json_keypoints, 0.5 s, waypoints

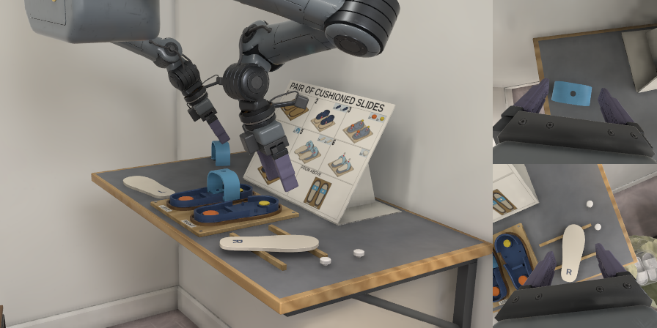R 286 -241 962, 36 -8 -93, -21 -98 1, 76. L 538 434 885, 49 -18 -85, -35 -94 0, 94. Base. Camera -494 -1353 1361, 51 82 -26, 85 -53 1
{"right": {"points": [242.7, -230.8, 1073.4, 295.4, -193.7, 961.4, 275.7, -287.3, 962.0]}, "left": {"points": [479.0, 456.3, 986.9, 518.2, 380.8, 884.9, 558.3, 487.5, 885.0]}, "base": [0.0, 0.0, 0.000]}

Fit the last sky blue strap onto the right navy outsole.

{"right": {"points": [242.6, -231.2, 1073.4, 295.3, -194.1, 961.5, 275.6, -287.7, 962.0]}, "left": {"points": [480.3, 457.3, 936.8, 519.6, 381.8, 834.8, 559.7, 488.5, 834.9]}, "base": [0.0, 0.1, 0.000]}
